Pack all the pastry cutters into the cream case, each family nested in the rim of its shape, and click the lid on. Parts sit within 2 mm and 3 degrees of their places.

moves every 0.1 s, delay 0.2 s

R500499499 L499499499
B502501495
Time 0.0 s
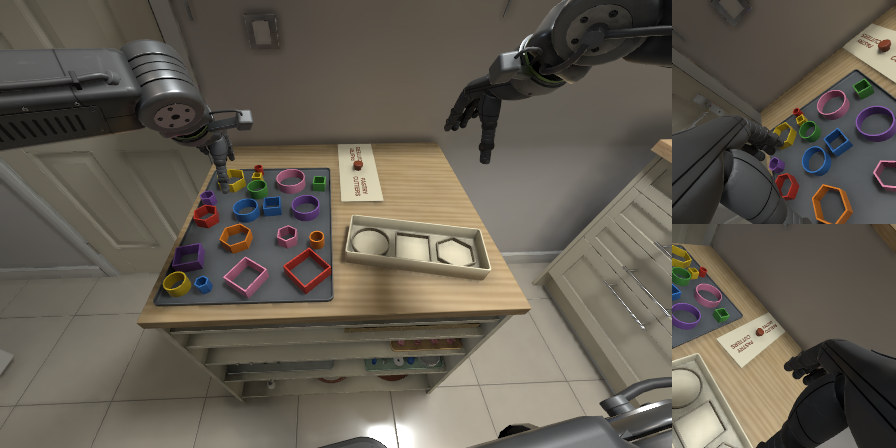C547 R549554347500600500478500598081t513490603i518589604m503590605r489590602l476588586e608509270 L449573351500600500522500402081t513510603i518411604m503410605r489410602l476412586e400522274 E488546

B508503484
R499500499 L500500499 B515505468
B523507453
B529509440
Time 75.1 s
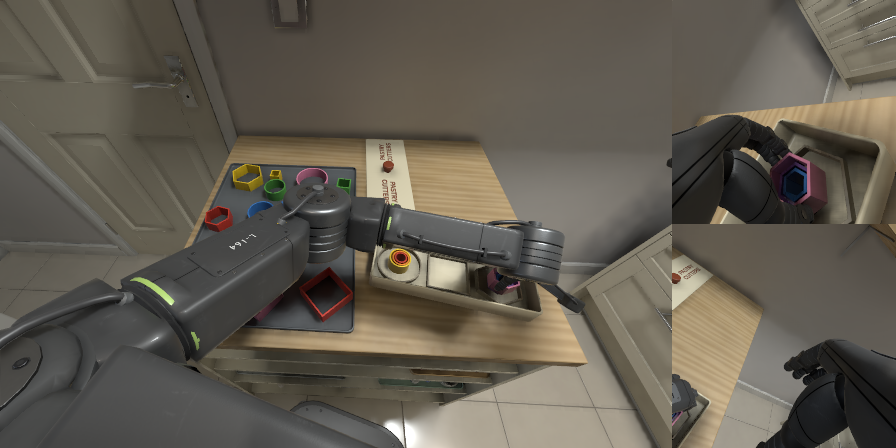C551 R601555309500600500531500595081t513490603i518589604m503590605r489590602l476588586e613509213 L583624318500600500431500427041t513489604i520435605m505435605r491464547l482465543e491577315 E518551

hold
hold
hold
hold
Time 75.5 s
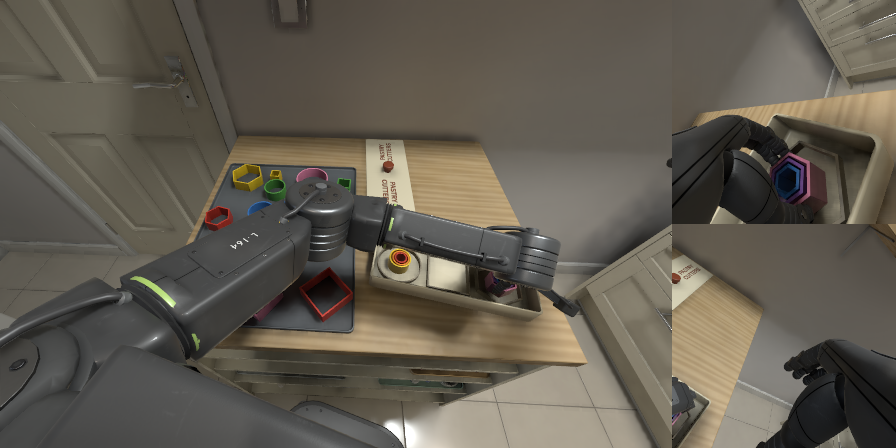C551 R601555309500600500531500595081t513490603i518589604m503590605r489590602l476588586e613509213 L583626318500600500432500427041t513489604i520435605m505435605r491464547l482465543e492576315 E518551

L499499500
L499498500
L498498500500501500500
L498498500500502499500
L498499500
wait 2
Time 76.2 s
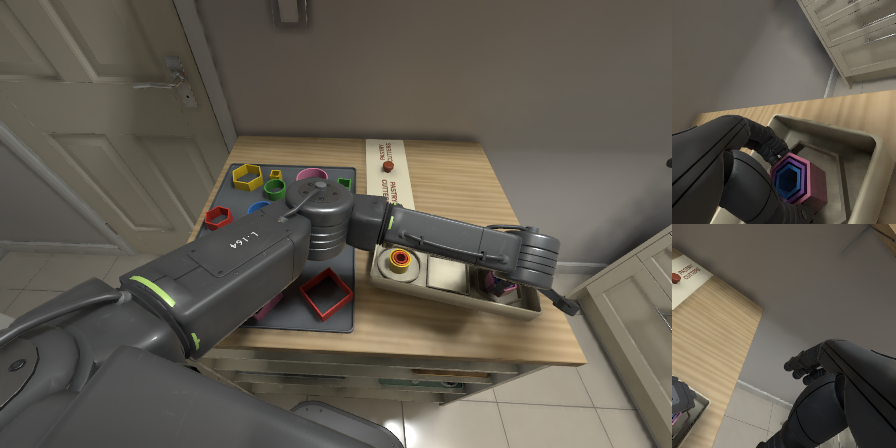C551 R601555309500600500531500595081t513490603i518589604m503590605r489590602l476588586e612509213 L583626318500600500431500428041t513489604i520435605m505435605r491464547l482465543e491576316 E518551

L499500499
hold
hold
hold
hold
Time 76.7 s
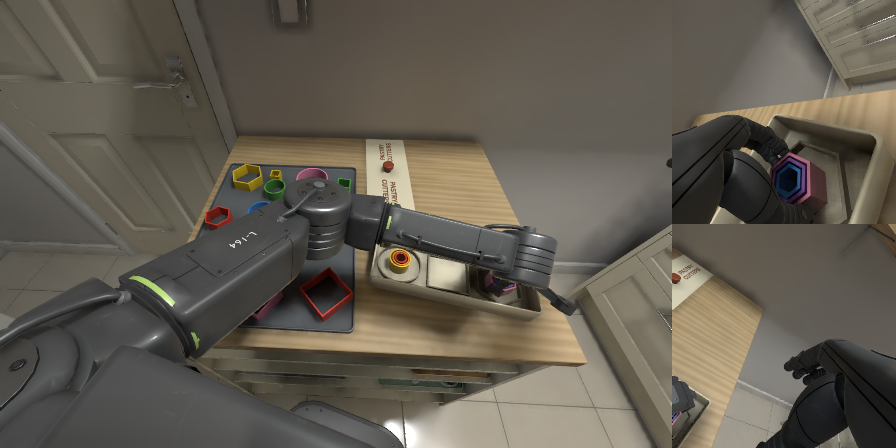C551 R601555309500600500531500595081t513490603i518589604m503590605r489590602l476588586e612509213 L583626318501600500431501428041t513489604i520435605m505435605r491464547l482465543e491576316 E518551

L498500500
L497500500
hold
Lt500486498
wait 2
Lt500493499i500504499m500504499
Lt501500500i500501500m500501500
Lt500501500i500499500m500499500
Lt500501500i500498500m500498500
Lt500502500i500498500m500498500
Lt500502500i500497500m500497500
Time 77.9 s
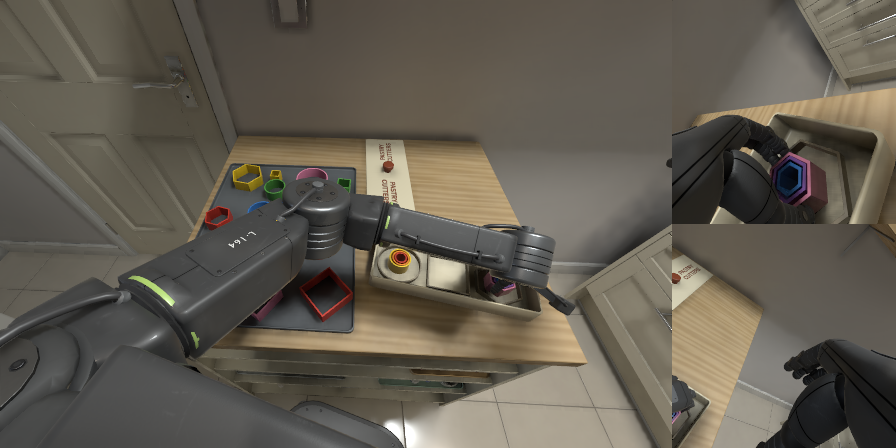C551 R601555309500600500531500595081t513490603i518589604m503590605r489590602l476588586e612509213 L582626318501600500431501428047t513491604i521432605m506432605r491464547l482465543e491576316 E518551

Lt500505500i500494500m500494500r500500502l500501503
Lt499504500i499495500r500501503
Lt499502500r500503504l501501505
Lr500501505l500500503
L499493499r500500503l500500502
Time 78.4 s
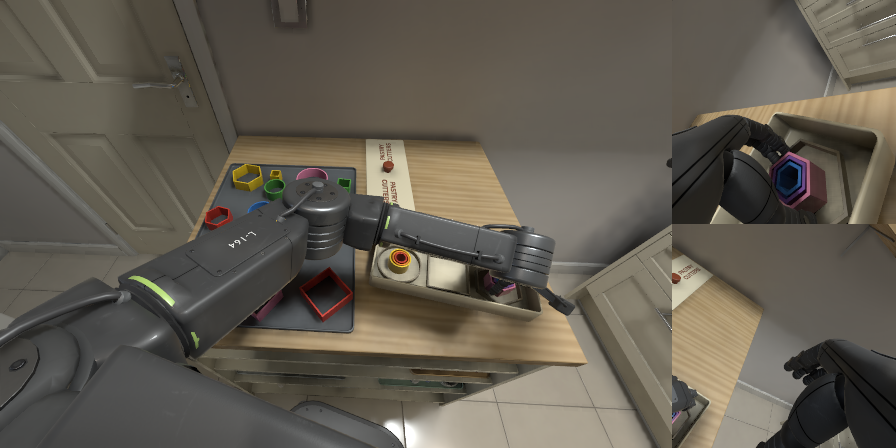C551 R601555309500600500531500595081t513490603i518589604m503590605r489590602l476588586e613509213 L582626318501600500431501428056t513495604i520427605m506427605r491466550l482466546e491576316 E518551

L499483499r500499503l500500501
L491475504r500500502l500500501
L477472512500501500500
L460476521
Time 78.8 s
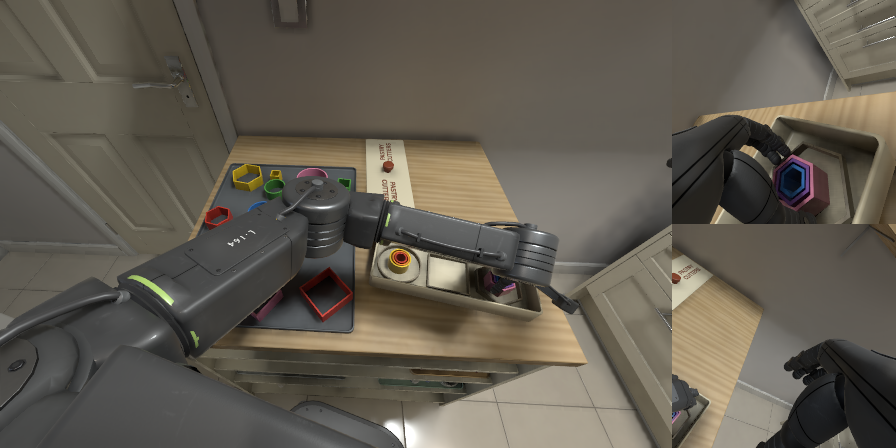C551 R601555309500600500531500595081t513490603i518589604m503590605r489590602l476588586e613509213 L582622318501600500431501428056t513495604i520427605m506427605r491466554l481466548e490575317 E518551

L447482528500502501500r500500501l501500501
L439487533
L436491534500502501500
L435493535500502500500l500501501
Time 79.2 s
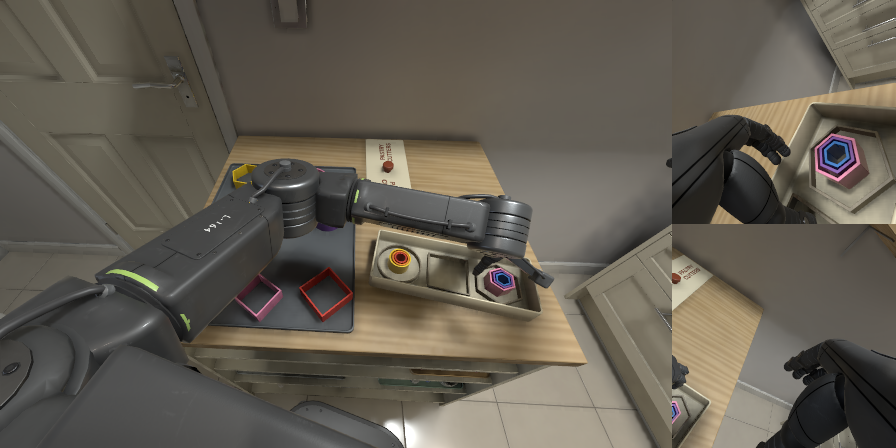C550 R603551306500600500532500595081t513490603i518589604m503590605r489590602l476588586e613505210 L569612324501600500428501430056t513495604i520427605m506427605r491466555l482466549e477568323 E518551

L435495535500502500500
L435496535499502500500
L435497535499502501500
L435497534
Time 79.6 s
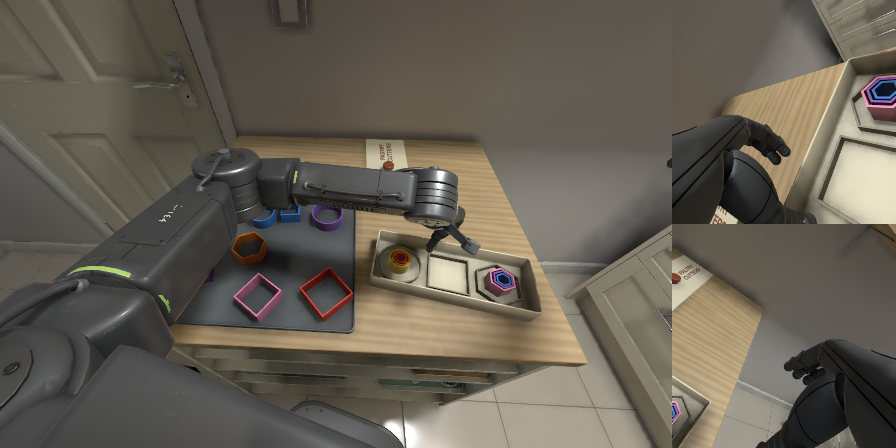C551 R601555309499600500531500595081t513490603i518589604m503590605r489590602l476588586e613509213 L547614338501600500428501431056t513495604i520427605m506427605r491466556l482467550e454572329 E518551

L435498534500502501500
L435498534500502500500
L435499534500502500500
L435500534500502500500
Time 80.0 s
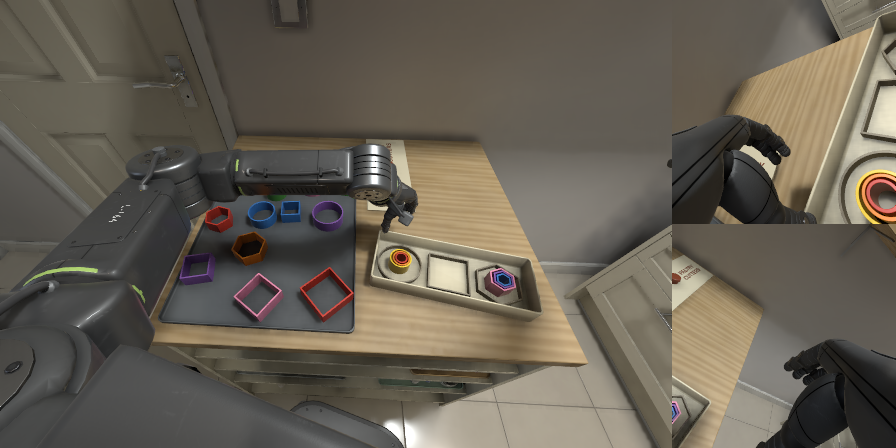C551 R602555309499600500531500595081t513490603i518589604m503590605r489590602l476588586e613509213 L526613349500600500426500433056t513495604i520427605m506427605r491466556l482467550e433571327 E518551

L435500535
L436500535500502501500
L436500535
L436501534500502500500
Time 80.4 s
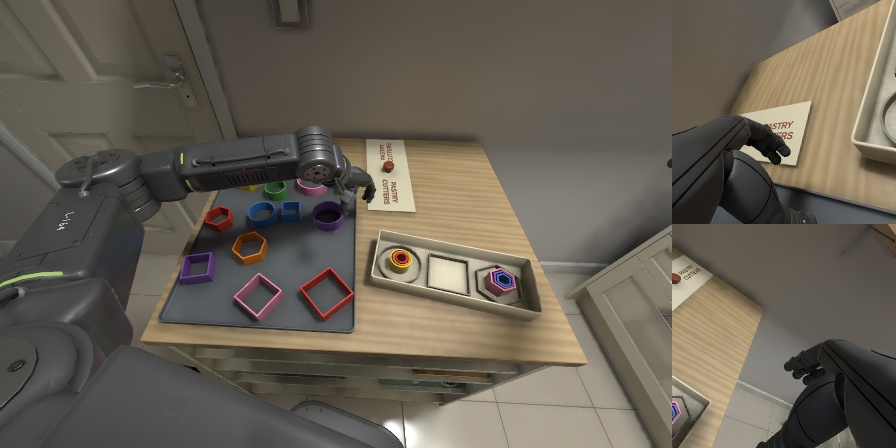C551 R602555309500600500531500595081t513490603i518589604m503590605r489590602l476588586e613509213 L505613361500600500425500434056t513495604i520427605m506427605r491466556l482467550e416569321 E518551

L436502534500502500500
L436503534501502500500
L436504534501502500500
L438505533
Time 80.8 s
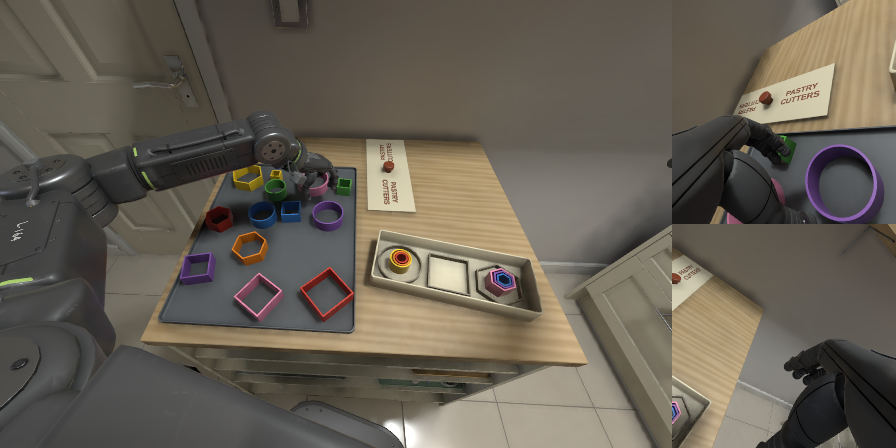C551 R602555309500600500531500595081t513490603i518589604m503590605r489590602l476588586e613509213 L482614374500600500423500436056t513495604i520427605m506427605r491466556l482467550e405567315 E518551

L441506532500502501500
L449508527
L461509521
L474509513501501500500
